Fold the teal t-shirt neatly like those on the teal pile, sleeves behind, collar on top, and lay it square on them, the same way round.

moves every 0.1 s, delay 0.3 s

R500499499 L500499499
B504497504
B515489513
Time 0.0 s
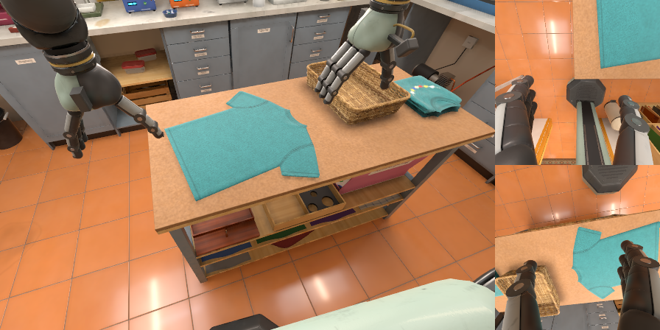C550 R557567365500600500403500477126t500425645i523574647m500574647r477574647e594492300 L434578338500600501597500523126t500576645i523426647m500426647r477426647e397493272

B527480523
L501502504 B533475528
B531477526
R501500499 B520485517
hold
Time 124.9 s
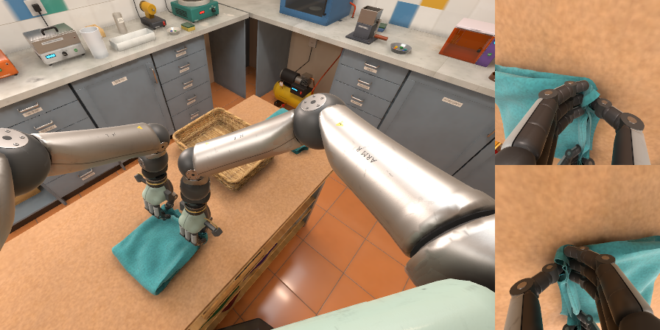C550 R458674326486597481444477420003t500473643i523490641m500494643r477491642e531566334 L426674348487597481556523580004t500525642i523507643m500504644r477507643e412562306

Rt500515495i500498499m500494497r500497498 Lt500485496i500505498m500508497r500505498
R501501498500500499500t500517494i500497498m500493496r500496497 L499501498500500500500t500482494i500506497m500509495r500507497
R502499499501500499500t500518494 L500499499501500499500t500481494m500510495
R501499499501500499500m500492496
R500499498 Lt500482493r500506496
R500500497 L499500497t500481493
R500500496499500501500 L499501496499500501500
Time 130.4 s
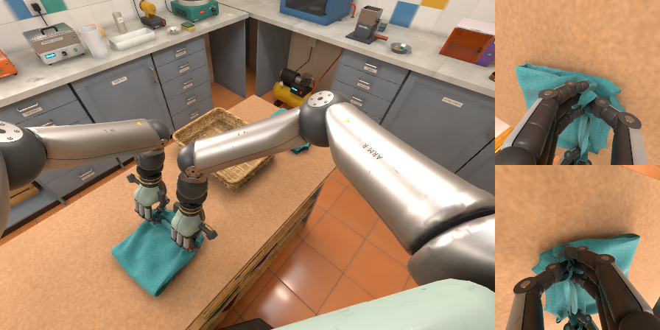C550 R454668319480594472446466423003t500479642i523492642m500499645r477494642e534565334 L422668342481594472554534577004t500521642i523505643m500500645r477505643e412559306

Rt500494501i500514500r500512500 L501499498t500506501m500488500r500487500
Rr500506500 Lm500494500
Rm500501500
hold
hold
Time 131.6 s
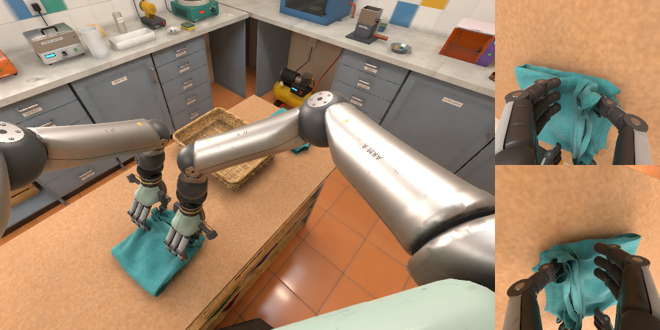C550 R454669319481594473446467423051t500465645i523534647m500534646r477533647e534565334 L422669342481594472554534577052t500536645i523466647m500466646r477466647e412559305

R503499502502500499500 L502499501502500499500
R503499502502500498500 L503499502502500498500
R503499502502500498500 L502499502502500498500
R503500502503500499500 L502499502502500499500
R503500502503500499500 L503499502503500499500
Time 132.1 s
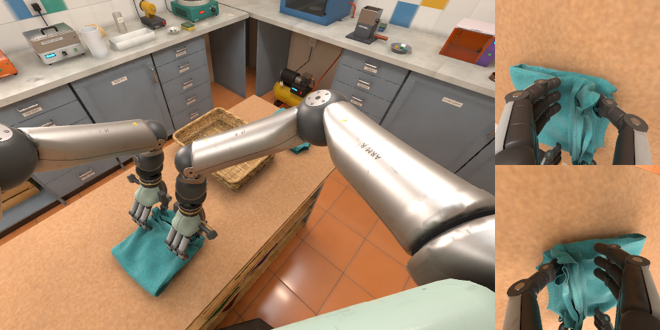C550 R455669320483595476446470422051t500465645i523534647m500534646r477533647e533564334 L422669343483595476554530578052t500536645i523466647m500466646r477466647e410558305

R503500503503500498500 L504499502503500498500
R503499503503500498500 L503499502503500498500
R503499502503500498500 L503499502503500498500
R503499502503500498500 L503499502503500498500
R503499502503500498500 L503499502503500498500
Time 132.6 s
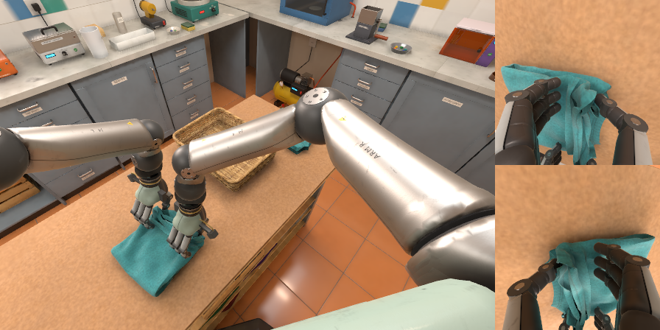C550 R456669322486597480445476420051t500465645i523534647m500534646r477533647e531563333 L424669345486597480555524580052t500536645i523466647m500466646r477466647e407558304

R503499503503500498500 L503499503503500498500
R503500503503500498500 L503499503503500498500
R503500503503500498500 L503500502504500497500
R503500502504500497500 L503500501504500497500
R503500501504500497500 L502500501504500498500
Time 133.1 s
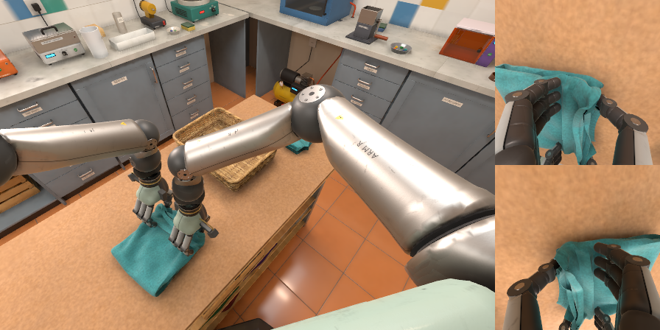C550 R458669324490598486444482419051t500465645i523534647m500534646r477533647e530562333 L425669347490598485556518581052t500536645i523466647m500466646r477466647e404557302

R502500501504500497500 L502500501504500497500
R502500501504500498500 L502500500504500497500
R502500500503500498500 L502500500503500498500
R502501500502500498500 L502500500502500499500
L501500500
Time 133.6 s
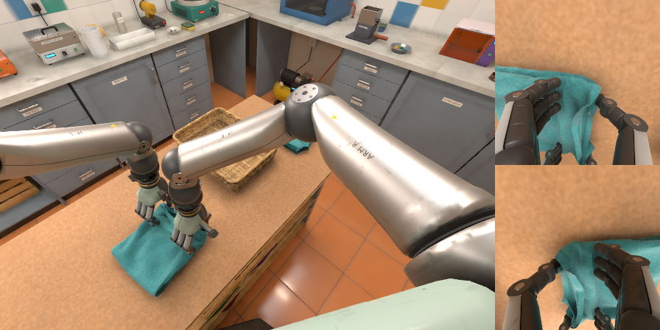C550 R459670325495600492443491418051t500465645i523534647m500534646r477533647e526561332 L426669348495600492557509582052t500536645i523466647m500466646r477466647e399557300

hold
R501499499
hold
Rt500498500i500502500m500502500r500502500 Lt500502500i500498500m500498500r500498500
R501502498501500500500t500496500i500504500m500504500r500504500 L500501498501500500500t500504500i500496500m500496500r500496500
R500505498e495501498 L500504498501500499500
